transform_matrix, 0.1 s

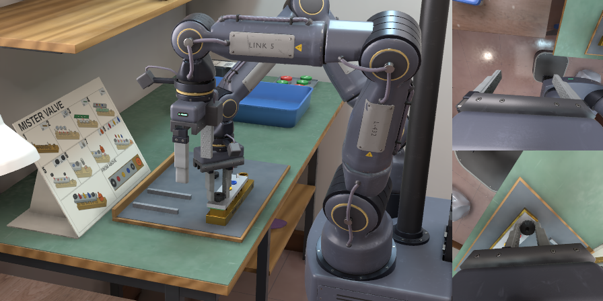R 417 -42 888, 0 0 -100, 69 73 0, 30. L 327 362 1134, 0 0 -100, 0 -100 0, 110. Base. Camera -96 1501 1630, 29 -89 -36, -95 -31 2
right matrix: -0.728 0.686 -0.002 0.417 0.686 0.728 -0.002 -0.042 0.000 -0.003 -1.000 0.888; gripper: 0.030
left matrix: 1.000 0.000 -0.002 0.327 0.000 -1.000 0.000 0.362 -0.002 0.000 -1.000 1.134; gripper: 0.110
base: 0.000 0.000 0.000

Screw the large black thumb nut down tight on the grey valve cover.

right matrix: -0.254 0.967 0.004 0.416 0.967 0.254 0.002 -0.042 0.001 0.005 -1.000 0.888; gripper: 0.026
left matrix: 1.000 0.000 -0.001 0.327 0.000 -1.000 0.000 0.362 -0.001 0.000 -1.000 1.135
